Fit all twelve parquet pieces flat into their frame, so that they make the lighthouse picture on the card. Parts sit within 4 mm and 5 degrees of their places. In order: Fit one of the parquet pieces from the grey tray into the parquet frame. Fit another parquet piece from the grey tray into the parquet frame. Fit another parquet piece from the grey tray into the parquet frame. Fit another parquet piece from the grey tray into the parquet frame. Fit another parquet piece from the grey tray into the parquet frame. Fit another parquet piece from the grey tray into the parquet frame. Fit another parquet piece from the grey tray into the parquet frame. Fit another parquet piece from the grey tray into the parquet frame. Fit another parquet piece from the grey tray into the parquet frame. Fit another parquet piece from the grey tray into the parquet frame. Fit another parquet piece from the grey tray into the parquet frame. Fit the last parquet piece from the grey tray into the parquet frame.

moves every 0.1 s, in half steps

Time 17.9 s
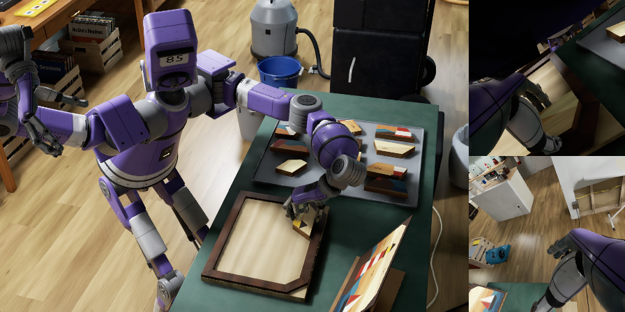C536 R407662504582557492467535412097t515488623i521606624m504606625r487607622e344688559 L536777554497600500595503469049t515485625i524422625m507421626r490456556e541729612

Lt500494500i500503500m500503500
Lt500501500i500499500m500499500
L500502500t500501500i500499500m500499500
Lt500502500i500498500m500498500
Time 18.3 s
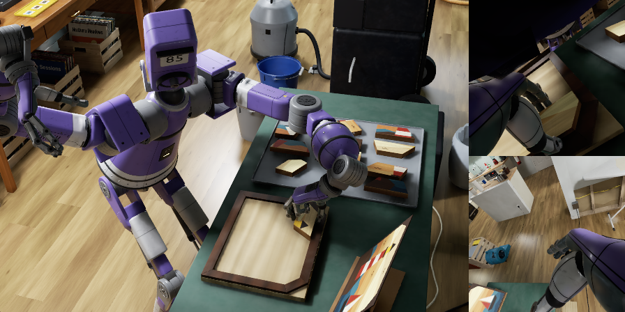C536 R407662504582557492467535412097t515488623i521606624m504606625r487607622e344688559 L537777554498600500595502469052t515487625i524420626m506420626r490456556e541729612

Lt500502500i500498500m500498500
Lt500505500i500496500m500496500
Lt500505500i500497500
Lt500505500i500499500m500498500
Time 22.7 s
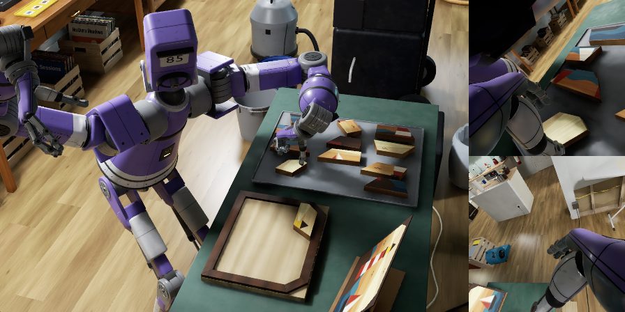C536 R407662504582557492467535412097t515488623i521606624m504606625r487607622e344688559 L532772619499600501567501426066t515494625i524413626m506413626r490459566e552724669

hold
L499514498501500502500
L499530498t500498500i500502500m500503500
L502536499t500496500i500504500m500505500
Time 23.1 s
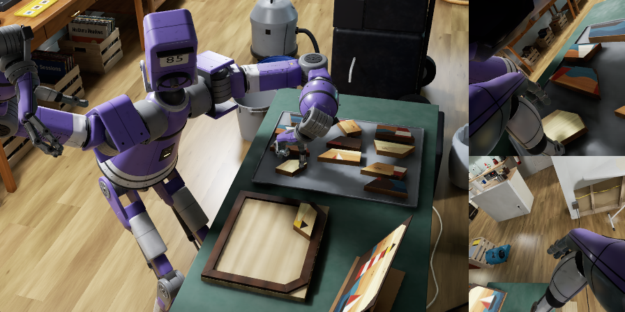C536 R407662504582557492467535412097t515488623i521606624m504606625r487607622e344688559 L532776619498600502567502426064t516493625i524414626m506414626r490459566e553725668

L502534499i500504500m500505500
L500526500t499496500i500505500m500506500
L498516501t499496500i500505500m500506500
L500506500t500496500i500505500m500506500
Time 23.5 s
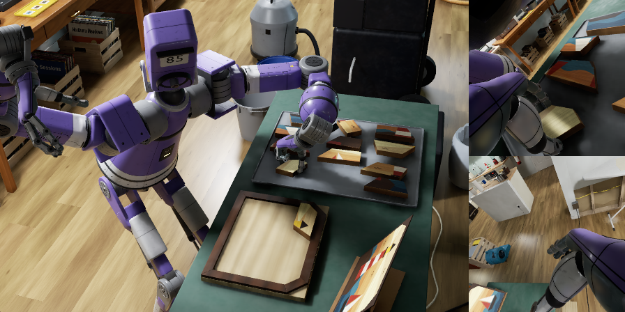C536 R407662504582557492467535412097t515488623i521606624m504606625r487607622e344688559 L532781619498600502567502426053t515489625i524420626m506421626r490459566e553727668

Lt500496500i500505500m500506500
Lt500501500i500505500m500501499
Lt500496500i500502500m500503499
Lt501486499i499504499m500506498r500500498
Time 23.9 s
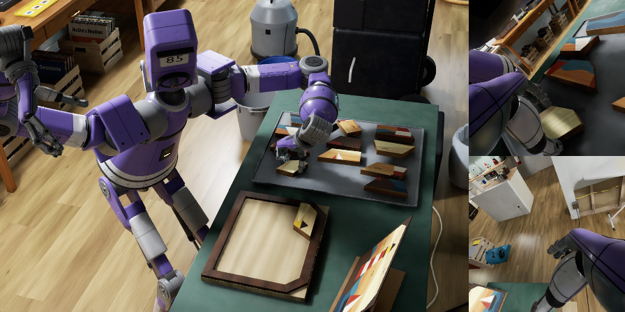C536 R407662504582557492467535412097t515488623i521606624m504606625r487607622e344688559 L532781619499600502567502426051t515489625i524423626m506423626r490459566e553727668

L500492500t502477497i499508499m500510498r500500497
L500482500t502477496i499509498m500511497e500486500
L500468500t501477496i499511498m499513497r500500497
L501456497499500498500i499512498r500500497
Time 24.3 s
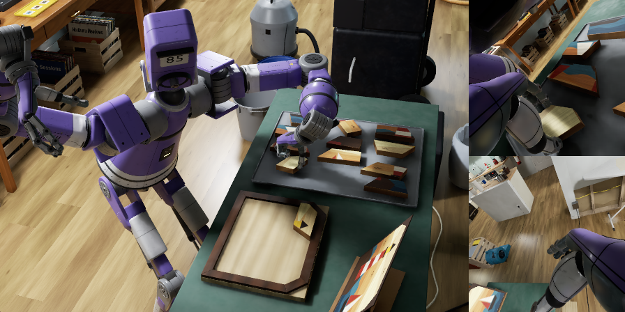C536 R407662504582557492467535412097t515488623i521606624m504606625r487607622e344688559 L532776619499600501567502426049t515487624i524423625m506423626r490459562e553725668

L507454480494496491500
L514458460488492486500t501477496r500500497
L515460442481488480500
L514462434476484477500
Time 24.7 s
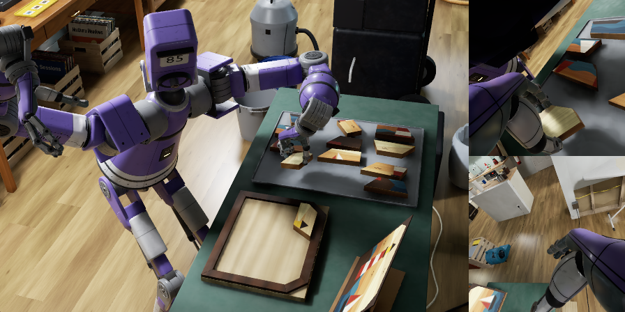C536 R407662504582557492467535412097t515488623i521606624m504606625r487607622e344688559 L535767609511599492571487431049t515487624i524423625m506424626r490459559e553721665

L511464426471480477500r500499498e499472477
L509468425471480482500
L507472426471480486500
L504476425468478491500t500477496r500499499
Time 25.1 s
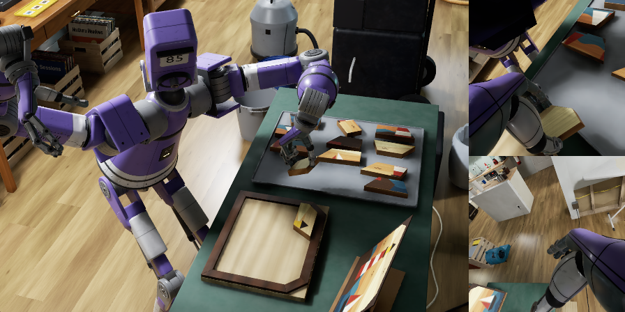C536 R407662504582557492467535412097t515488623i521606624m504606625r487607622e344688559 L538760593525593474577465447049t515487624i524423625m506424626r490458557e553717660

L504478425468476496500
L502482426468476500500
L501484426469474504500
L501486428470474506500e499496487
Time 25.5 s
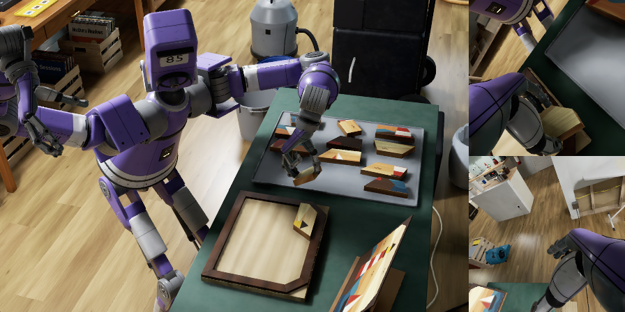C536 R407662504582557492467535412097t515488623i521606624m504606625r487607622e344688559 L538756576531586460585456471049t515487624i524423625m506423626r490458556e553716656

L500490431471474509500
L499490434471474514500
L497492434472472516500
L496494437475472519500
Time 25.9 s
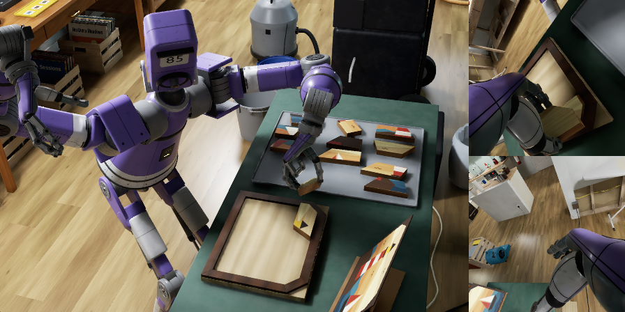C536 R407662504582557492467535412097t515488623i521606624m504606625r487607622e344688559 L538754562532580450592461497049t515487624i524423625m506423626r490458556e553717653

L495494439478472520500
L496496441479472522500
L495498444480474521500
L495498446481474523500
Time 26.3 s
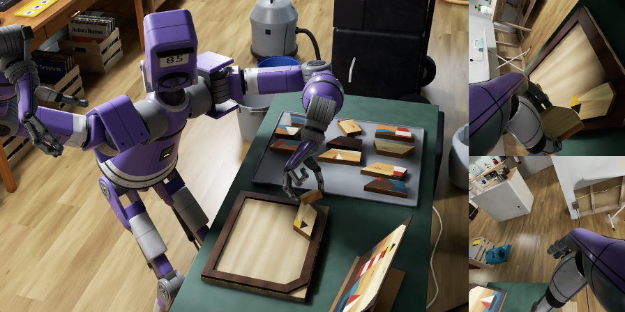C536 R407662504582557492467535412097t515488623i521606624m504606625r487607622e344688559 L537753549531578445595477520049t515487624i524423625m506423626r490458556e553721650

L495498446482472525500e500512489
L495500450484472526500e499508487
L496498452487472527500
L495500455489472526500
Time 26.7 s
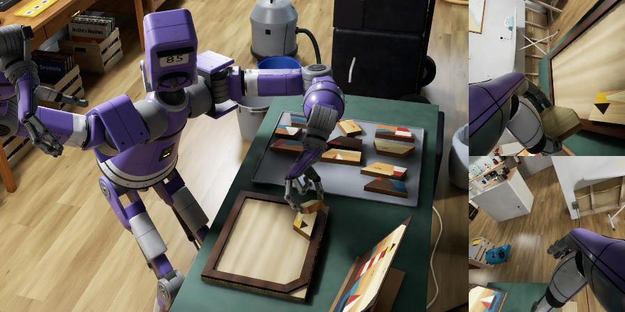C536 R407662504582557492467535412097t515488623i521606624m504606625r487607622e344688559 L536752539528578443591497541049t515487624i524423625m506423626r490458556e553723646

L493502455489472526500
L494502457489472526500
L492500460492472527500
L493502462493470526500
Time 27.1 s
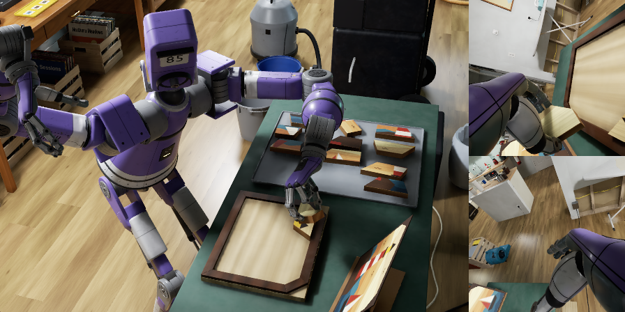C536 R407662504582557492467535412097t515488623i521606624m504606625r487607622e344688559 L534753530524579444579517558049t515487624i524423625m506423626r490458556e553725642

L494502464493470526500
L492502464495470526500
L493504466497470525500e495488478
L494502468497470525500e495488476
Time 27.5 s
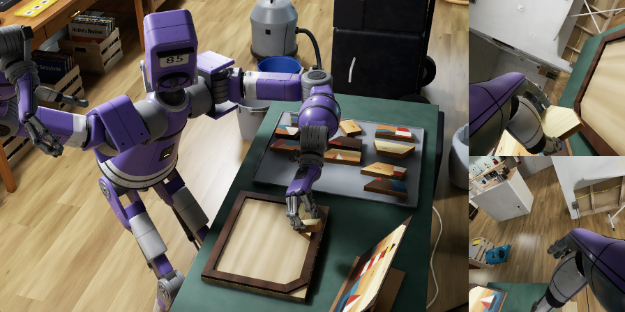C536 R407662504582557492467535412097t515488623i521606624m504606625r487607622e344688559 L533754522521582447560532573049t515487624i524423625m506423626r490458556e552724638

L494502468497468525500e494490481
L492502471499468524500e494500479
L491504471499468524500
L493506473502468525500
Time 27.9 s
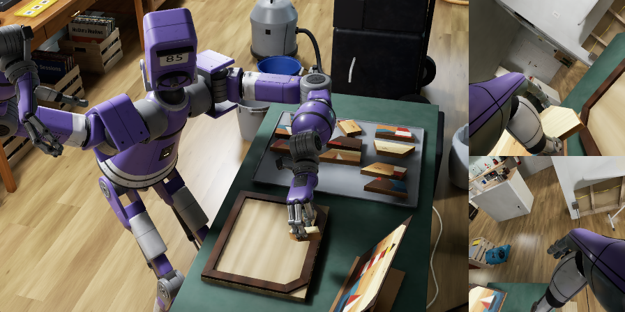C536 R407662504582557492467535412097t515488623i521606624m504606625r487607622e344688559 L531754516518585451535541584049t514487624i524423625m506423626r490458556e550724633

L494504474503468523500
L492506475503466523500
L490506476503466523500
L492506480504466520500
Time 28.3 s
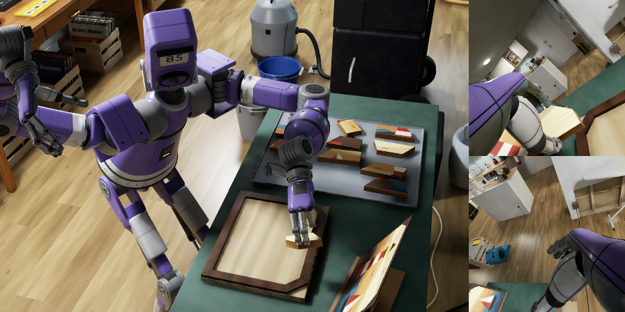C536 R407662504582557492467535412097t515488623i521606624m504606625r487607622e344688559 L529756511515589457507542590049t514487624i524423625m506423626r490458556e548729626

L492508480506466519500
L493508481506466519500
L491508482506464519500
L491508484507464519500e480498461
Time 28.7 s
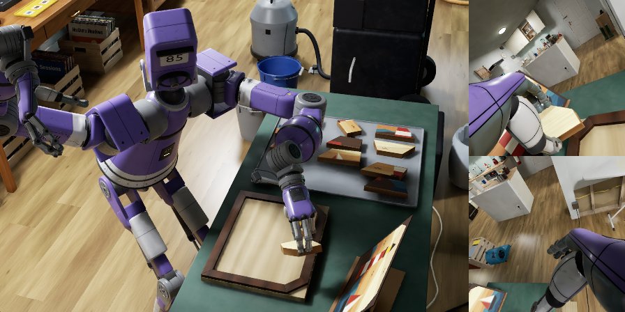C536 R407662504582557492467535412097t515488623i521606624m504606625r487607622e344688559 L528758508512593464478538590049t514487624i524423625m506423626r490458556e544732618

L491508484509464516500e477496460
L490508487509464516500e475496460
L489510489509464516500e472498457
L492510490510464513500e471496460
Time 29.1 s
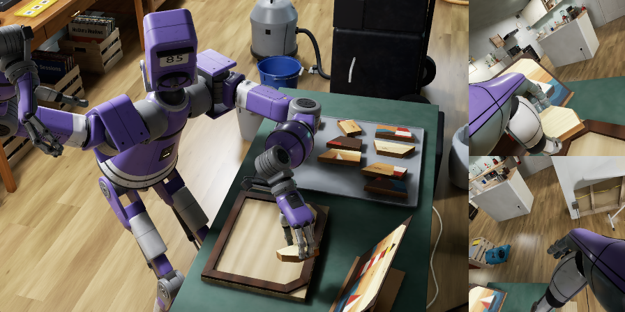C536 R407662504582557492467535412097t515488623i521606624m504606625r487607622e344688559 L526760506509596473452528583049t514487624i524423625m506423626r490458556e539731610

L491512493512464513500e468494457
L491512493511464511500e466494460
L490514496511464511500e467490461
L488512498511464511500e465490462
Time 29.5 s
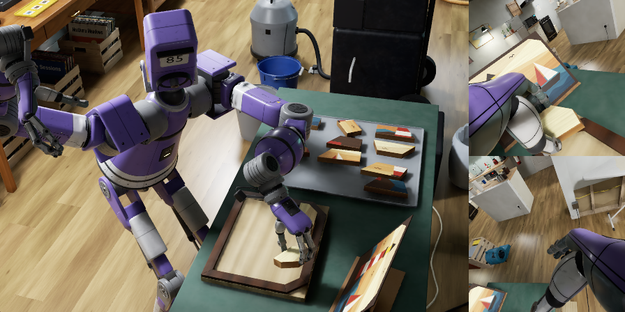C536 R407662504582557492467535412097t515488623i521606624m504606625r487607622e344688559 L524763505506598483429517569049t514487624i524423625m506423626r490458556e533730601

L490512502513464510500
L488514503512464508500
L489518504514464507500
L489518509513462506500e459490467
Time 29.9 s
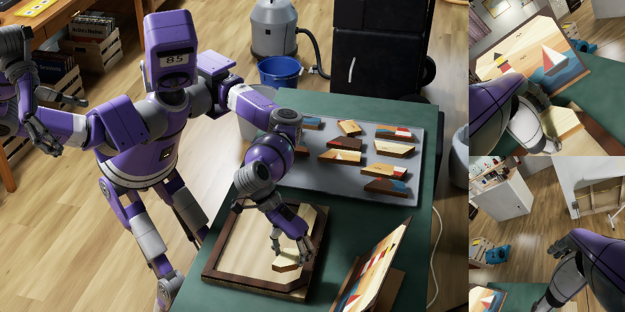C536 R407662504582557492467535412097t515488623i521606624m504606625r487607622e344688559 L521766506503600493413506549049t514487624i524423625m506423626r490458556e525729594

L488518513513462506500e464476474
L489518515510466504500e466472475
L493512509507478501500e477482486
hold
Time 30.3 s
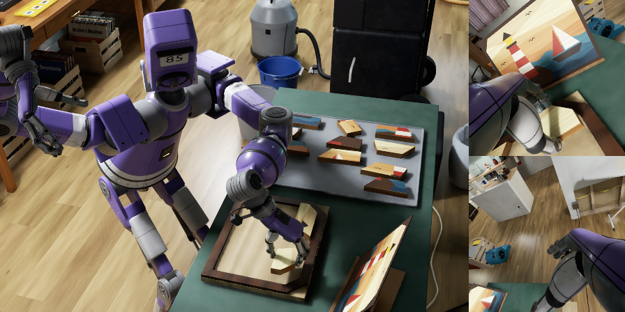C536 R407662504582557492467535412097t515488623i521606624m504606625r487607622e344688559 L519769509501600499405502530049t514487624i524423625m506423626r490458556e518725589

hold
L501496502500500500500
hold
L500502500
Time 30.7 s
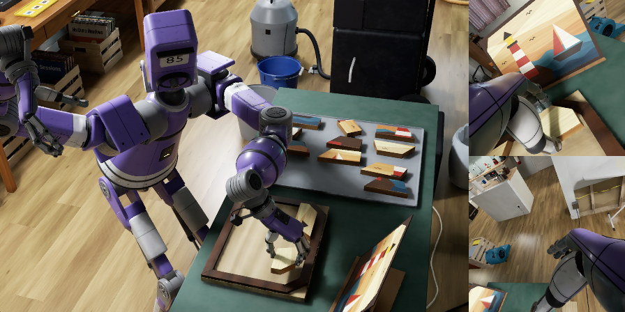C536 R407662504582557492467535412097t515488623i521606624m504606625r487607622e344688559 L520769509501600500405502530049t514487624i524423625m506423626r490458556e518725589

L502516499500502500500
L503530501
L503534501500502500500
L502530499
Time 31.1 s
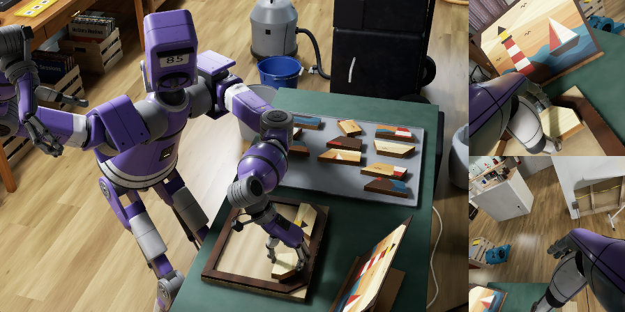C536 R407662504582557492467535412097t515488623i521606624m504606625r487607622e344688559 L520775509501600500405502531049t514487624i524423625m506423626r490458556e519727589

L507520495
L511512491
L510504492
L507502495t501482498i499508499m500509498
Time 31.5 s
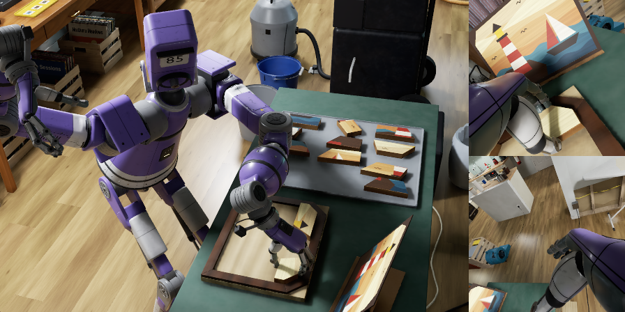C536 R407662504582557492467535412097t515488623i521606624m504606625r487607622e344688559 L522777507501600500405501531049t514487624i524423625m506423626r490458556e518729589

Lt500494500i500503500m500503500
Lt500501500i500499500m500499500
L500500500t500501500i500499500m500499500
Lt500501500i500498500m500498500
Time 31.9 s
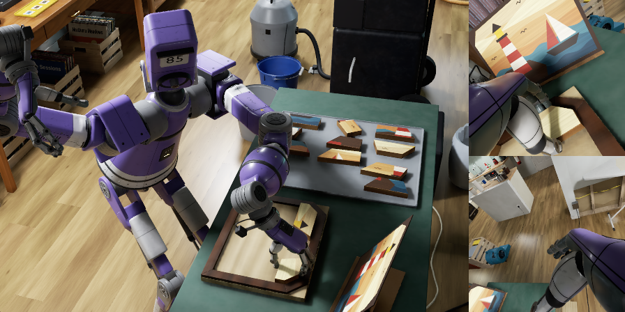C536 R407662504582557492467535412097t515488623i521606624m504606625r487607622e344688559 L522777507501600500405501532053t514490625i524421625m506422626r490458556e518729589

Lt500502500i500498500m500498500
Lt500504500i500495500m500495500r500501501
Lt501502500r500501505
Lt501499500m500497499r500501505
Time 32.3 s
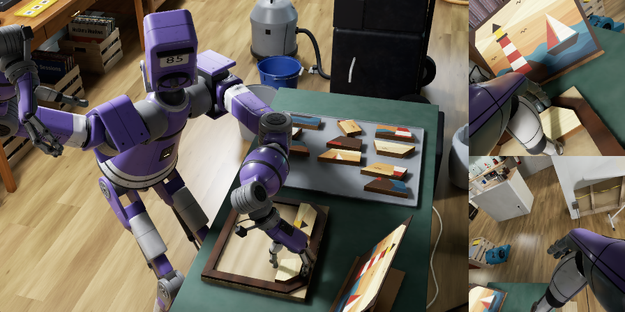C536 R407662504582557492467535412097t515488623i521606624m504606625r487607622e344688559 L522777507501600500405502532060t515492625i524417625m506417626r490459559e518729589

Lr500501506
Lr500501505
hold
Lr500500502
hold
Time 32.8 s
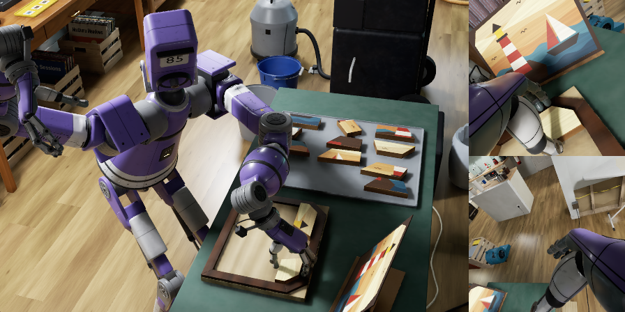C536 R407662504582557492467535412097t515488623i521606624m504606625r487607622e344688559 L522777507501600500405502531059t515491625i524416625m506416625r490460565e518729589

hold
L500488500
L500474500499500498500t500503500i500497500m500496500
L500458500i500496500
L501450502499502498500i500497500
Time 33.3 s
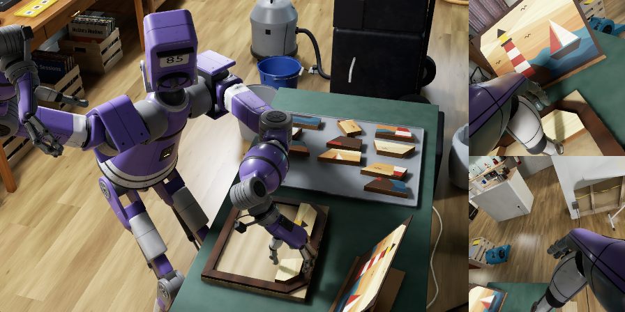C536 R407662504582557492467535412097t515488623i521606624m504606625r487607622e344688559 L522772507502600499405502532064t515492625i524414625m506413625r490460566e518727589

L501440504495508498500e518466512
L504436509488512496500e533462523
L513428521483518494500
L522420532479524491500
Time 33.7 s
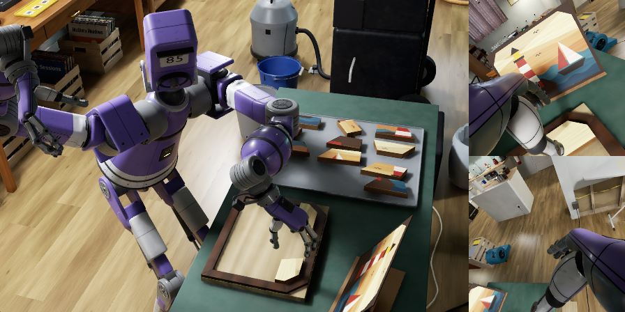C536 R407662504582557492467535412097t515488623i521606624m504606625r487607622e344688559 L523758509505599491408508539065t515493625i524413625m506413625r490460566e524720594

L532426543478526487500
L538434552479526485500
L545442559480528482500
L550448566482528481500e568490604
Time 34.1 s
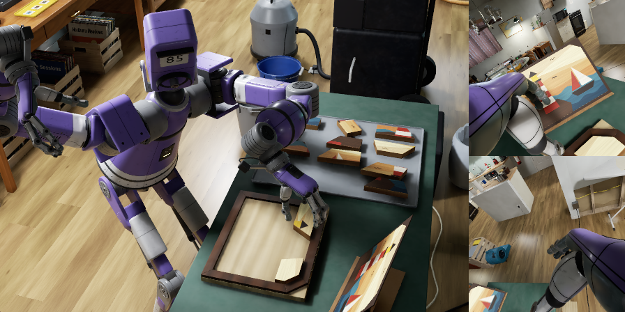C536 R407662504582557492467535412097t515488623i521606624m504606625r487607622e344688559 L531744519513596474420526554065t515493625i524413625m506413625r490460566e540716612

L557456572487528479500e558490610
L561464577490528476500e550498618
L563472580494528474500e540506620
L567476585498528475500e529506626
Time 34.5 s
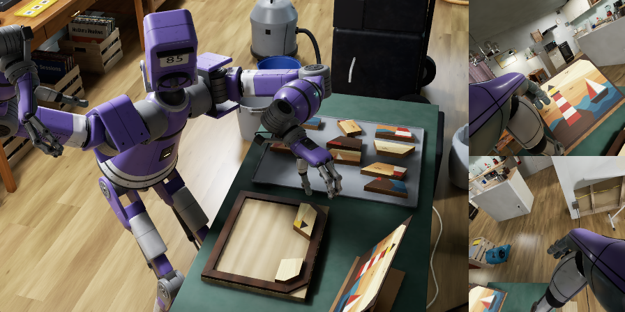C536 R407662504582557492467535412097t515488623i521606624m504606625r487607622e344688559 L544736534522590463438543566065t515493625i524413625m506413625r490460566e551716636

L571480586503526475500e519506628
L571488586507526475500e507510620
L571494586512526476500e498508617
L571498586515526479500e490508608
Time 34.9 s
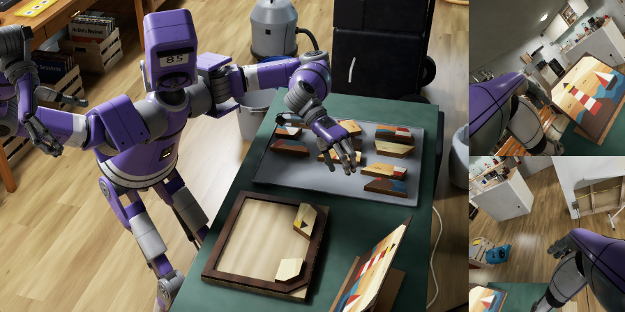C536 R407662504582557492467535412097t515488623i521606624m504606625r487607622e344688559 L559733552531587462460549578066t515493625i524413625m506413625r490460566e553717662

L570504584519524482500e484506595
L573510585522524485500e481506585
L572514583523526488500
L572520583527526491500
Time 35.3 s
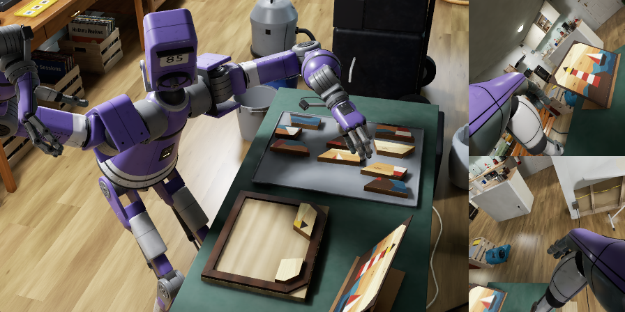C536 R407662504582557492467535412097t515488623i521606624m504606625r487607622e344688559 L574735570535588469481540590066t515493625i524413625m506412625r490460566e549719680

L571524579528526495500
L570532577528528500500
L567540574527530504500
L563546570527528508500
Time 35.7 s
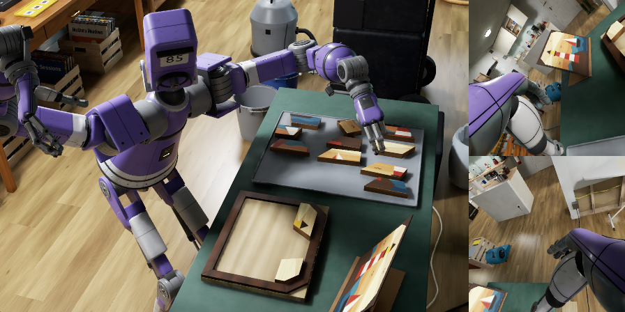C536 R407662504582557492467535412097t515488623i521606624m504606625r487607622e344688559 L589741587530593480500522598066t515493625i524413625m506412625r490460566e547721686

L558550563524528512500
L553558556521528515500e514502471
L548566550520528518500e518502458
L543574543519528520500e518506443
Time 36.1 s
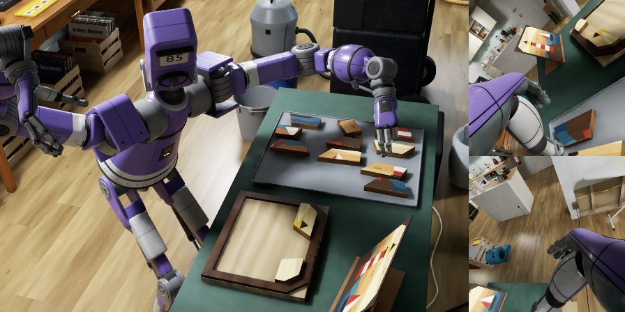C536 R407662504582557492467535412097t515488623i521606624m504606625r487607622e344688559 L599753600516598490518507598066t515493625i524413625m506412625r490460566e549722680

L532576532516524519500
L525572520512520519500
L515562511508514514500
L507548506506510509500
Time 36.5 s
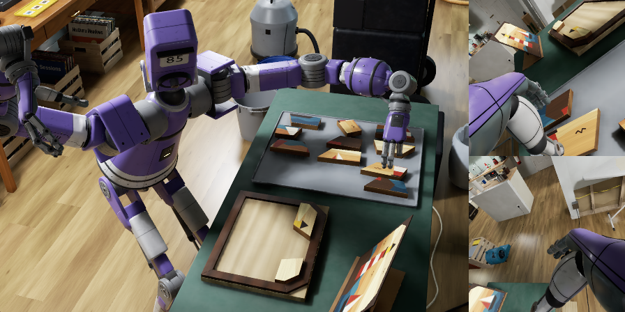C536 R407662504582557492467535412097t515488623i521606624m504606625r487607622e344688559 L604768605502600496533503594066t515493625i524413625m506412625r490460566e553725667

L503526503503506503500
hold
hold
hold
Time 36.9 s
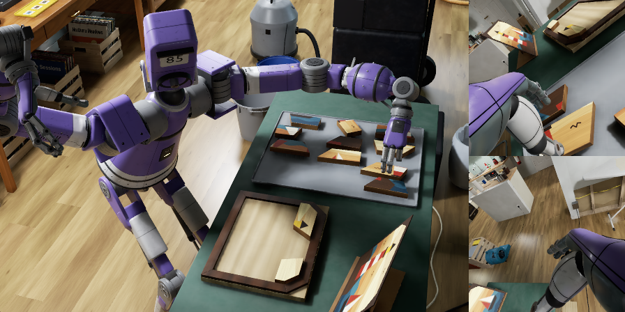C536 R407662504582557492467535412097t515488623i521606624m504606625r487607622e344688559 L604772606500600498535502594066t515493625i524413625m506412625r490460566e553727664

L500500500 B499502500
B496507500
B493514500
B489521500
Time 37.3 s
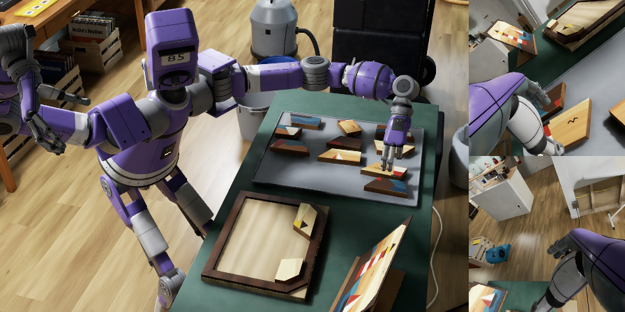C536 R408662507582557492467535412097t515488623i521606624m504606625r487607622e345688562 L605771609500600498535502594066t515493625i524413625m506412625r490460566e554727667

B486528500
B484532500
B483534499
B482534499
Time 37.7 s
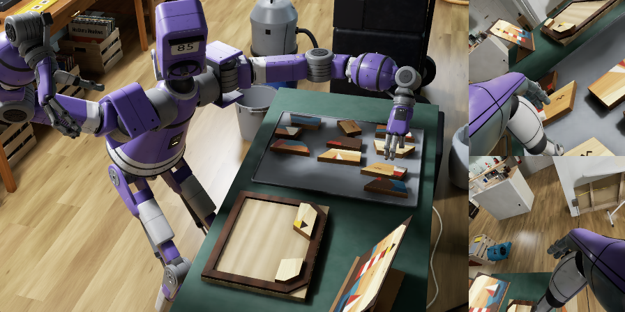C536 R413662522582557492467535412097t515488623i521606624m504606625r487607622e350688576 L611772624500600498535502594066t515493625i524413625m506412625r490460566e559727680

B483533500
B485530500
B487525500
B490518500
